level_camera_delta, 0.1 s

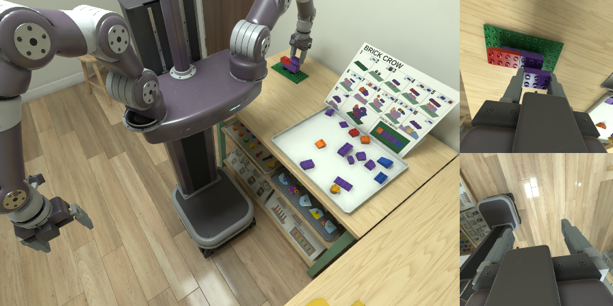R -418 629 222, 0 100 0, -83 0 -55, 94. L 328 766 1165, -1 100 -1, 66 -1 -75, 47. Base. Camera 866, -1 80 60, 100 2 0

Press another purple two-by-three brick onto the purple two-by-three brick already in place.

R500500500500500500500 L497504517501503500490
